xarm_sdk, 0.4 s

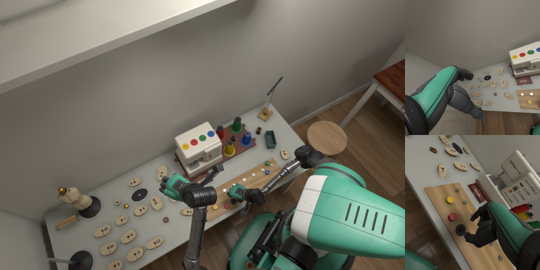R 362 -26 71, 0 -1 -100, 100 7 0, 19, tips 15 23 124, 15 71 125, 6 43 74, -10 40 66, -22 39 59. L 463 206 617, 0 0 -100, -100 0 0, 96, tips 15 12 123, 21 -106 124, 4 -106 125, -13 -107 122, -28 -104 102. Base. Camera 218 357 1507, 32 -36 -88, -79 -61 -4
right.set_servo_cartesian([361.9, -26.3, 71.5, -179.9, 0.8, 93.8])
right.set_gripper_position(170)
right.move_thumb(15.1, 22.8, 124.1)
right.move_index(15.3, 70.9, 125.4)
right.move_middle(6.4, 43.3, 74.1)
right.move_ring(-9.8, 40.3, 66.1)
right.move_little(-21.7, 38.8, 59.2)
left.set_servo_cartesian([462.6, 205.8, 617.4, 180.0, 0.0, -90.0])
left.set_gripper_position(850)
left.move_thumb(15.0, 12.0, 123.1)
left.move_index(21.1, -105.7, 124.2)
left.move_middle(4.0, -106.2, 125.3)
left.move_ring(-12.5, -106.9, 121.5)
left.move_little(-28.1, -104.4, 102.2)
base.move(0.0, 0.0, 0.0)

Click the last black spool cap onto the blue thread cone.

right.set_servo_cartesian([362.7, -26.4, 22.4, -180.4, 0.9, 94.3])
right.set_gripper_position(169)
right.move_thumb(14.9, 23.0, 124.1)
right.move_index(15.0, 71.4, 125.5)
right.move_middle(6.4, 43.3, 74.3)
right.move_little(-21.4, 39.0, 58.8)
left.set_servo_cartesian([462.8, 205.7, 617.4, 180.0, 0.0, -90.0])
